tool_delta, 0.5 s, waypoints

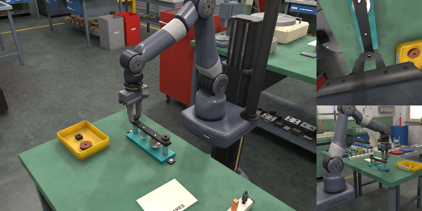R -87 558 871, 0 100 0, -65 0 -76, 29. Base. Camera 1475, 0 51 86, 100 -1 0

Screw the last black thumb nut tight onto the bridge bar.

R500500500500500502511 B500500500
